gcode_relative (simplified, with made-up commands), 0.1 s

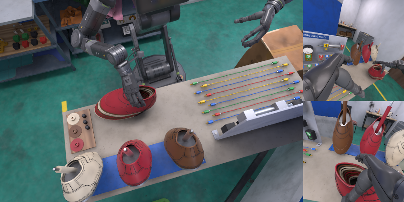R 423 -245 171, 10 39 -92, 97 -25 0, 96, tips 15 -22 117, 21 116 118, 4 117 119, -13 117 115, -28 114 95. L 391 217 379, -19 -83 -53, -96 26 -7, 96, tips 16 12 123, 21 -102 125, 3 -106 126, -13 -107 122, -27 -102 104. Base. Camera 808 -312 993, -37 10 -92, 33 94 -2

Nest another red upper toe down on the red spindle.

T1 G91 G1 X0.7 Y0.0 Z-4.3
T1 M100 (little) 0.1 -1.0 1.0
